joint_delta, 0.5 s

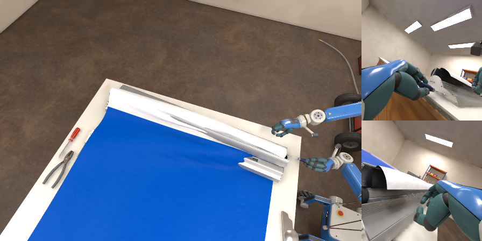R joints 69 30 -77 46 -22 4 120, 826 -48 67, 39 44 -81, 80 28 54, 2, tips 18 34 106, 18 60 108, 7 43 74. L joints 43 -2 -71 56 -53 -107 167, 623 1 21, 98 11 -16, 2 -88 -47, 8, tips 15 -36 124, 24 -59 125, 6 -57 126. Torso joints 662. Base. Camera 1073 708 1161, 19 -49 -85, -91 -41 4

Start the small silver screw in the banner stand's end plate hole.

Rt500499500i500500500m500500500 L500500500500500500500492t502491497i498507498m500503498
